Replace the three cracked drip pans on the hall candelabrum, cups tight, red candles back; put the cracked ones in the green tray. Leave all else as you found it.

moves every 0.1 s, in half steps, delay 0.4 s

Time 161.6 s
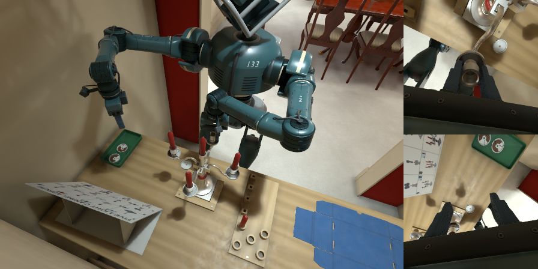C550 R425653396500600500471499596066e414609469 L515684400499600497406500534030e570617350

L500500504496620496500
L500500504496620496500
L502498502498612494510
L502498502498574496508
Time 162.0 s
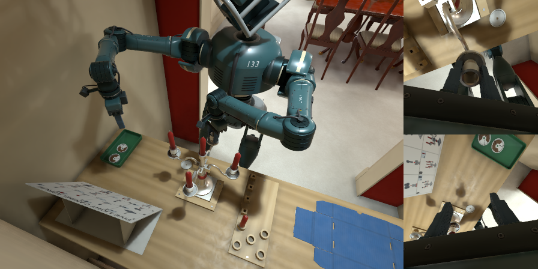C550 R425653396500600500471500596066e414609469 L515684400499600497465502594030e570616350

L500500502500522500500
L500500500500458502500e500496500
L500500498502406504500
L500500500502382504500
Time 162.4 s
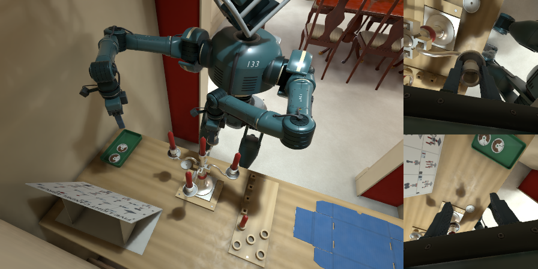C550 R425653397500600500471500596066e414609469 L515684400499600497544503590036e569615351

L500500500502380504500
L500500500502382506500
L500500500502380506500e504502498
L500500500502380504500
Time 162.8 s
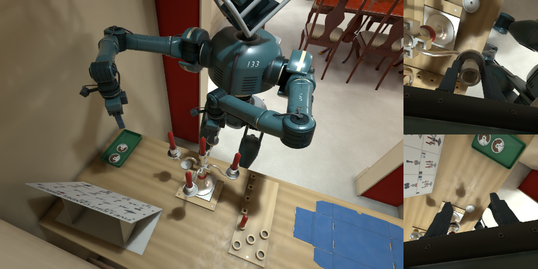C550 R425653397500600500471500596066e414609469 L515684400499600497507503600038e570616351

L500500500502382504500
L500500500502382506500
L500500500502380506500
L500500500502380506500
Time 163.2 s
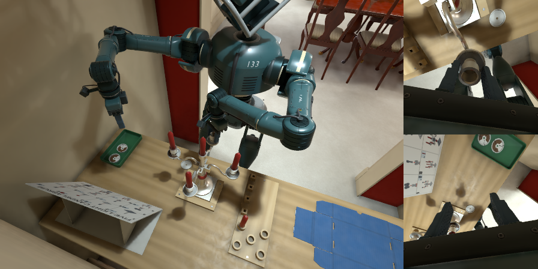C550 R425653397500600500471500596066e414609469 L515684400498600497428501570038e570616351

L500500500502380504500e502502498
L500500500502380504500
L500500500502382506500
L500500500502382506500
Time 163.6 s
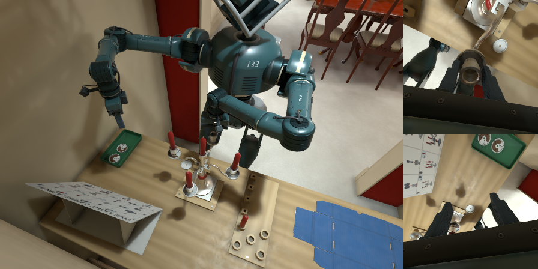C550 R425653397500600500471500596066e414609469 L515684400498600496400498491038e570618350

L500500500502380506500
L500500500502380504500
L500500500502380504500
L500500500502380506500e500502500
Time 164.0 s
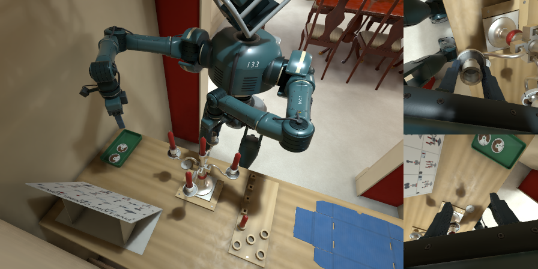C550 R425653397500600500471500596066e414609469 L515684400498600496442496419038e570620350

L500500500502380506500
L500500500502380504500
L500500500502380504500
L500500500502382506500
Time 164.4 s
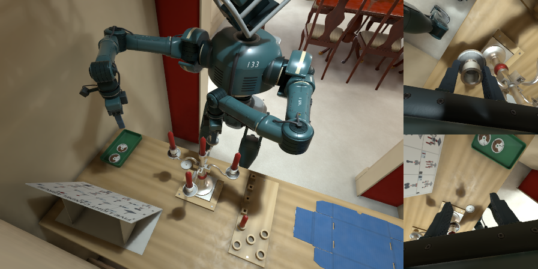C550 R425653397500600500471500596066e414609469 L515684400499600496524497403038e570622350

L500500500502380506500
L500500500502380504500
L498500500502388504483
L500502500502428502500
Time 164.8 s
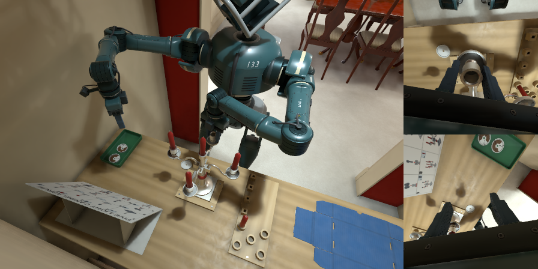C550 R425653397500600500471500596066e414609469 L515684400499600496589499455038e571624350

L500502500500470502500
L500500500
hold
hold
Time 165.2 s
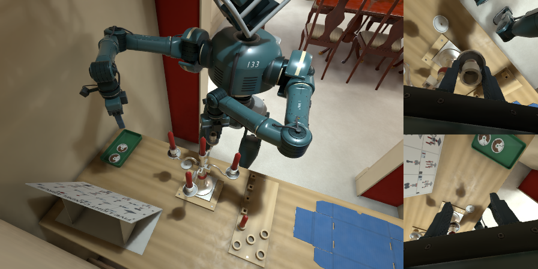C550 R425653397500600500471500596066e414609469 L515684400499600497594503534033e571627350

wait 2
L500500500500548498500
L500500500498596496500e500482498
L500500500498620494500
L500500500498620494500
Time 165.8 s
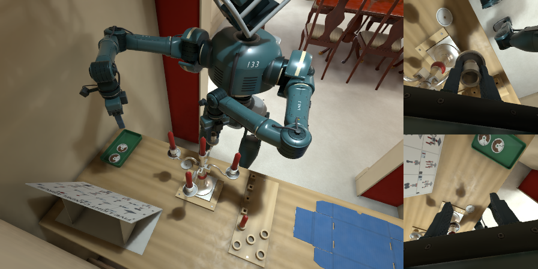C550 R425653397500600500471500596066e414609469 L515684400498600496592503540030e571627350

L500500500498618496500
L500500500498618496500
L500500500498620496500
L500500500498620494500
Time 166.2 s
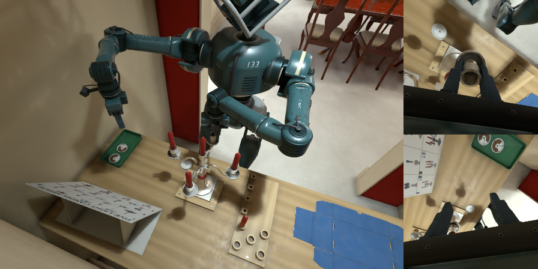C550 R425653397500600500471500596066e414609469 L515684400499600496597500475030e570624350

L500500500498620494500
L498500500498620496500
L500500500498620496500
L500500500498618496500
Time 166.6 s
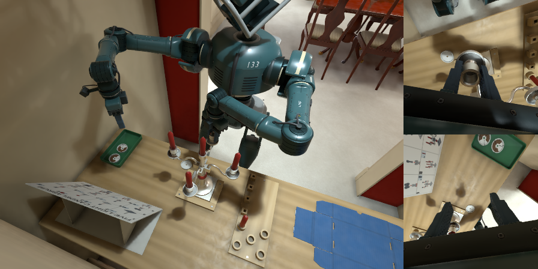C550 R425653397500600500471500596066e414609469 L515684400498600496544497410030e570622350

L500500502498620496500
L500498502498620496500
L500498502498620496500e494484504
L500498504498620496500
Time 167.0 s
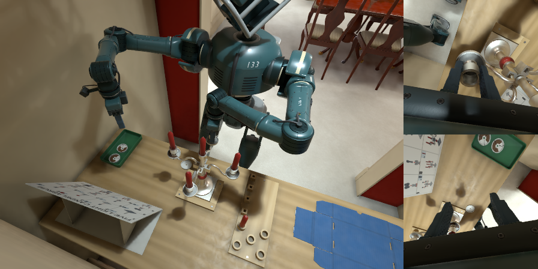C550 R425653396500600500471500596066e414609469 L515684400498600496460496408030e570620350

L500498504496620496500
L502498504496620496500
L500498504498620496500
L500498504498620496500
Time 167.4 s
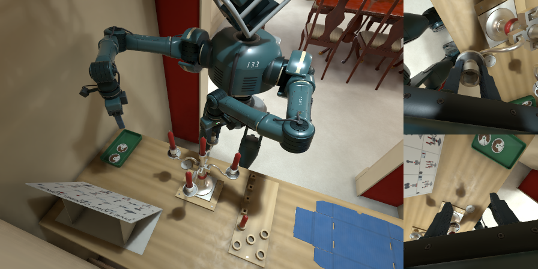C550 R425652396500600501471499596066e414609469 L515684400499600497404498471030e570618350

L502498504498618496500
L502498504498620494500
L502498504498622494500
L500498504498622496500
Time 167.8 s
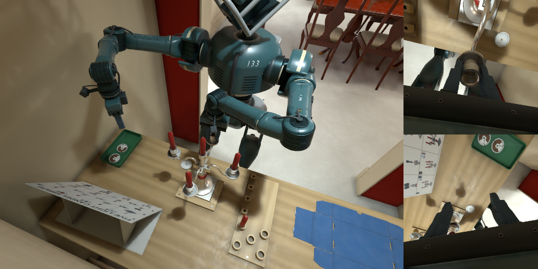C550 R425653396500600501471499596066e414609469 L515684400498600497416501554030e570616350

L500498504498620496500
L502500502498612496510
L502500502498574496508
L500500500498524498500
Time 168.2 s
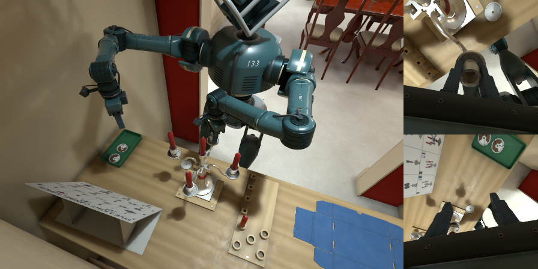C550 R425653396500600500471500596066e414609469 L515684400499600497487503599030e570615351

L498498500500458502500
L500500500502410504500
L500500500502390506500
L500500500502386506500
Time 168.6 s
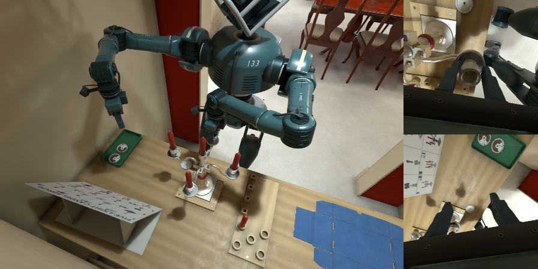C550 R425653397500600500471500596066e414609469 L516684400499600497549503587038e569614351

L500500500502386504500e498502502
L500500500502386504500
L500500500502386504500
L500500500502386506500
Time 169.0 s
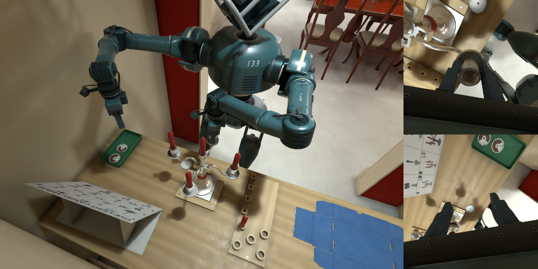C550 R425653397500600500471500596066e414609469 L515684400498600497489503599038e570616351

L500500498502386506500
L500500500502386504500
L500500500502386504500
L500500500502386504500e500504500
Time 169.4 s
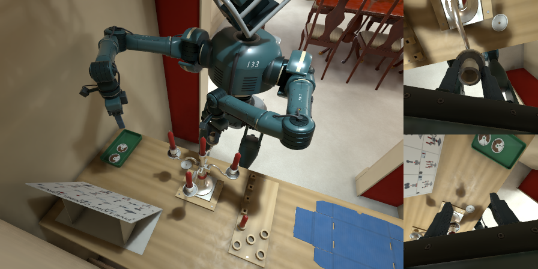C550 R425652397500600500471500596066e414609469 L515684400499600497420501560038e570617351

L500500500502386506500
L500500500502386506500
L500500500502386506500
L500500500502388504500
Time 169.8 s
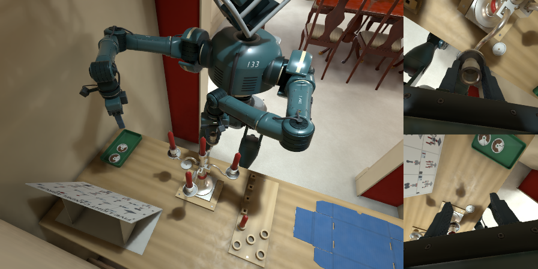C550 R425653397500600500471500596066e414609469 L515684400499600496402498481038e570619350

L500500500502386504500e502502498
L500500500502384504500
L500500500502386504500
L500500500502392504483
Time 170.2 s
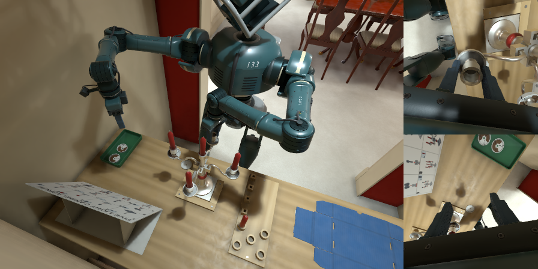C550 R425653397500600500471500596066e414609469 L515684400498600496447496416038e570620350

L500500500500432504500
L500500500500472502500
hold
hold
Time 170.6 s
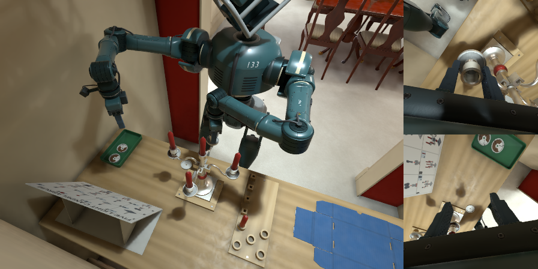C550 R425653397500600500471500596066e414610469 L515684400499600496526497403037e570622350

L500500502498546498500
L500500502498590496500
L500500502498610496500
L500500502498612496500
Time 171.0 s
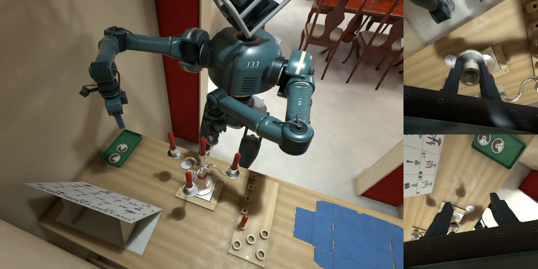C550 R425653397500600500471500596066e414610469 L515684400499600496546497411030e570622350

L500500502498612496500
L500500502498612494500
L500500502498614494500
L500500502498614494500
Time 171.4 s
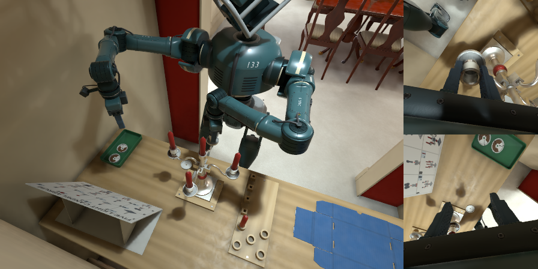C550 R425653396500600500471500596066e414610469 L515684400498600496487496401030e570621350

L502500502500612496500
L502500502500612496500
L502500502498612496500e498486502
L500500502498608496500
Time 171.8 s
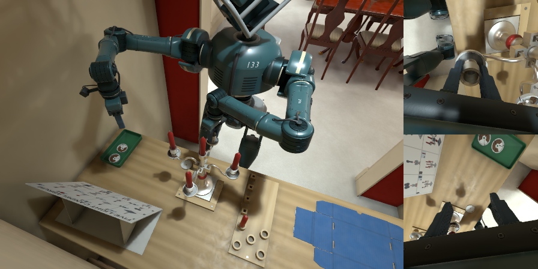C550 R425653396500600500471500596066e414610469 L515684400498600496419496442030e570619350

L500498502498586496500
L500498502498560496500
L500500502500546498500
L500500502500542498500
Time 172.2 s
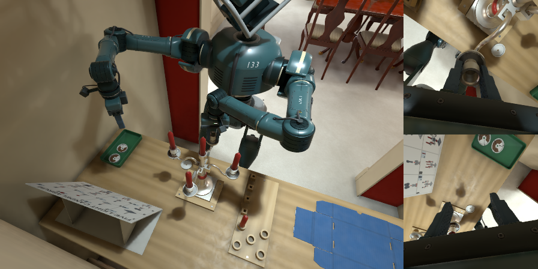C550 R425653396500600500471500596066e414609469 L515685400498600496402499518030e570617350

L502500502500544498500
L502500502500544498500
L500500502500542498500
L500500500500542498500
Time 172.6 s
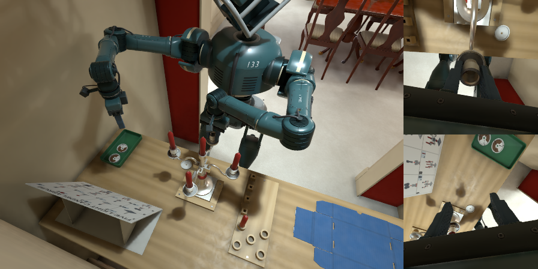C550 R425653397500600500471499596066e414609469 L515684400498600497419501558030e570616351

L500500500500544500500
L500500500498542500500
L498500502500532500500
L498500502500522500500
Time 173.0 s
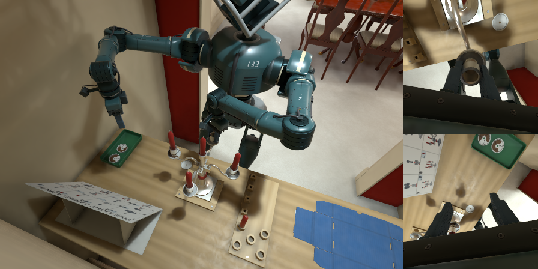C550 R425653397500600500471500596066e414609469 L515684400499600497440502580030e570616351

L498500502500518500500
L500500500500494500500
hold
hold
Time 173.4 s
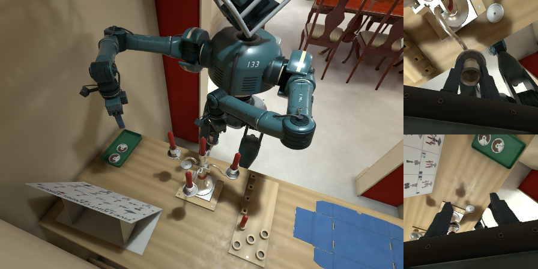C550 R425653397500600500471500596066e414609469 L516684400499600496462503593030e570616351

hold
hold
L502500500500498498510
hold
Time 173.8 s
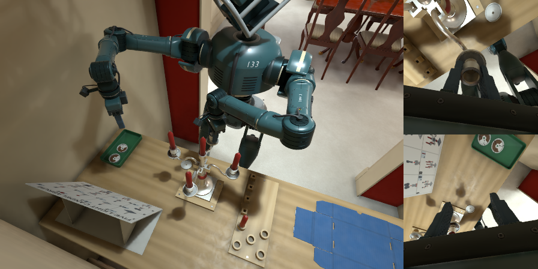C550 R425653397500600500471500596066e414609469 L515684400498600497463503593030e570616351

hold
hold
L500490500500498500506
L500472500
L502446496
